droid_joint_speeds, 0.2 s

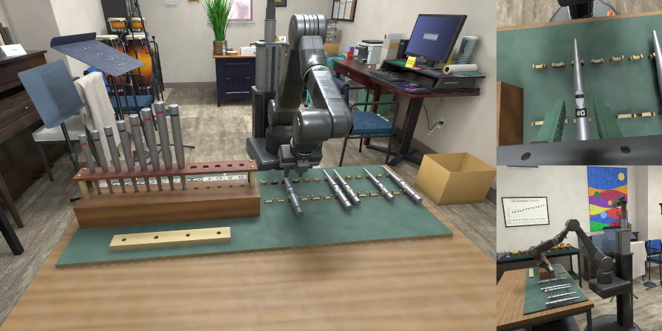R joints 7 45 67 0 98 0, 521 -120 106, -50 6 -87, 12 99 0, 34. Torso joints 359. Base. Camera 1214 -416 541, -85 19 -48, 22 98 0

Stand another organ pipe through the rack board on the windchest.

[0.01, 0.15, 0.13, 0.00, -0.28, -0.01, 0.69, 0.000, 0.000, 0.000, 0.00]
